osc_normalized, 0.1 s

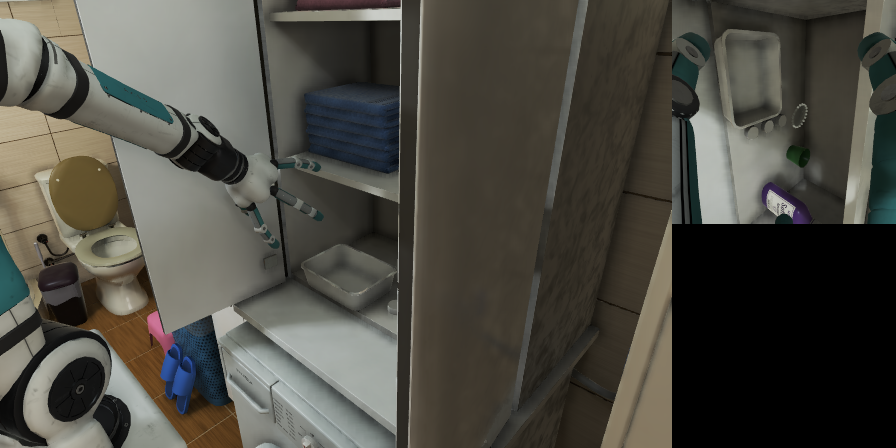R 544 174 304, 74 13 -66, 46 -82 35, 158, tips 0 -90 147, 86 -28 147, 53 73 147, -53 73 147, -86 -28 147. Camera 49 -522 660, 60 67 -44, 72 -69 -5

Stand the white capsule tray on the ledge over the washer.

[0.002, 0.005, -0.063, 0.000, 0.000, 0.000, -1.00, 0.000, 0.000, 0.000, 0.000, 0.000, 0.000, 0.000, 0.000, 0.000, 0.000, 0.000, 0.000, 0.000, 0.000, 0.000]
